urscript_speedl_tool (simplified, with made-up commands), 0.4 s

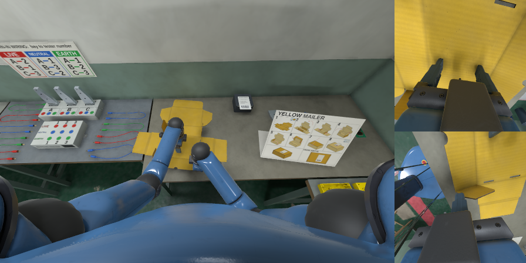R 3 787 265, -5 100 7, 10 -6 99, 0. L -107 853 422, 0 100 0, -11 0 -99, 80. Base. Camera 868, 0 86 52, 100 0 0

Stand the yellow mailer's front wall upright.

right: speedl(in_tool([-0.004, 0.142, -0.021, 0.04, 0.31, 0.02]), a=5)
right: rq_move(255)
left: speedl(in_tool([0.000, 0.000, 0.000, 0.00, 0.00, 0.00]), a=5)
left: rq_move(39)
set_base([0.000, 0.000, 0.000])
